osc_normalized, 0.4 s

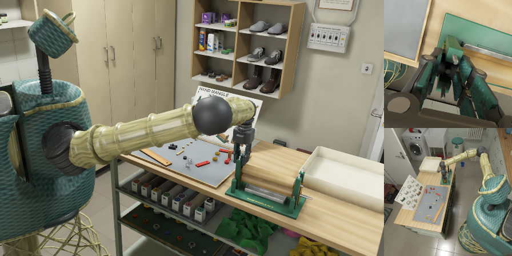R 776 -273 155, 1 -1 -100, 50 -87 1, 28. Base. Camera -106 -1324 908, 46 78 -41, 87 -49 4

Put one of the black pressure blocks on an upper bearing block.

[0.002, 0.001, -0.008, 0.000, 0.000, 0.000, 0.28, 0.000, 0.000, 0.000]
